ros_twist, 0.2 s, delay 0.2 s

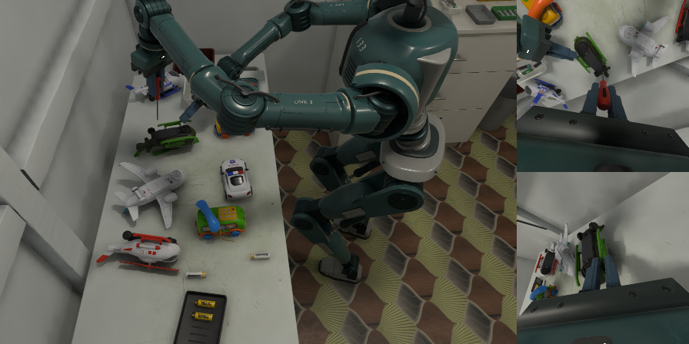R 590 195 828, 44 74 -50, 56 -67 -49, 10. L 592 284 1011, 16 8 -98, 18 98 11, 17. Base. Camera 77 891 1614, 22 -58 -79, -93 -36 0

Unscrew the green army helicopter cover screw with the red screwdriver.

right_twist: {linear: {x: -0.001, y: 0.004, z: -0.004}, angular: {x: 0.00, y: 0.00, z: 0.00}}
right_gripper: {position: 0.010}
left_twist: {linear: {x: 0.000, y: 0.000, z: 0.000}, angular: {x: 0.00, y: 0.00, z: 0.00}}
left_gripper: {position: 0.008}
cmd_vel: {linear: {x: 0.000, y: 0.000}, angular: {z: 0.00}}
